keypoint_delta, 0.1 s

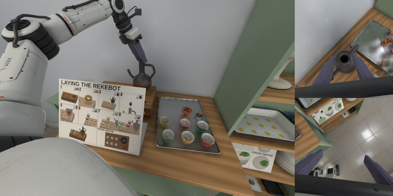R 436 181 -69, 21 97 15, 57 0 -82, 128. L -34 191 626, 36 88 29, 62 0 -78, 54. Base. Head 40 37. Camera 497, 0 60 80, 100 0 0

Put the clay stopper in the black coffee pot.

R500500500 L507480498 B500500500
